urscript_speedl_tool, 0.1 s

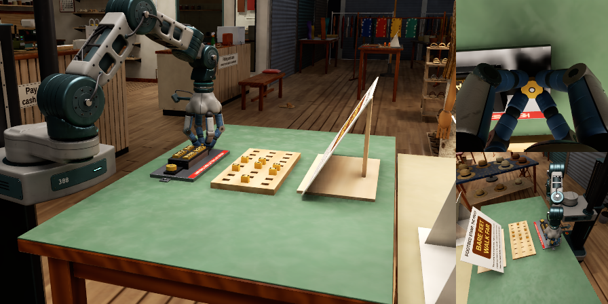R -72 366 1423, 0 100 0, 92 0 38, 20, tips 0 -19 157, 19 0 157, 0 20 157, -20 0 157. Base. Camera 400, 0 27 96, 100 0 0

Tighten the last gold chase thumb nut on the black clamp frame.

speedl(in_tool([0.000, 0.000, 0.000, 0.00, 0.01, 2.03]), a=5)
rq_move(247)
set_thumb([0.000, 0.000, 0.000])
set_index([0.000, 0.000, 0.000])
set_middle([0.000, 0.000, 0.000])
set_ring([0.000, 0.000, 0.000])
set_base([0.000, 0.000, 0.00])
